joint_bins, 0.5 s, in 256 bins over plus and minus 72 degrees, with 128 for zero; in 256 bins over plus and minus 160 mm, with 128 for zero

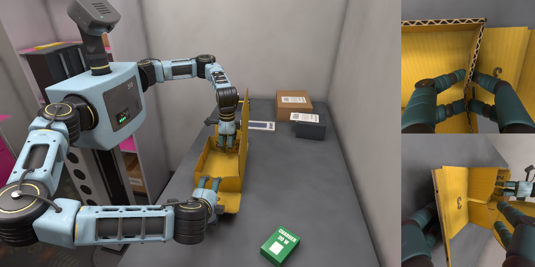R joints 70 65 -85 91 -38 63 91, 469 -180 835, -4 85 -53, -3 53 85, 86, tips 19 -51 131, 19 52 131, -19 52 131, -19 -51 131. L joints 90 38 -97 104 87 -83 -24, 457 120 809, 1 0 -100, -1 100 0, 0, tips 18 4 129, 19 -9 126, -19 -7 105, -19 7 105. Torso joints 582. Base. Camera 622 -659 1342, -29 82 -50, 95 30 -7

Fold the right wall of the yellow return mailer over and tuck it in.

129 128 128 131 127 127 131 201 128 128 128 128 128 128 128 128 128 128 128 128 128 128 128 128 128 128 128 0 128 128 128 128 128 128 128 128 128 128 128 128 128 128 128 128
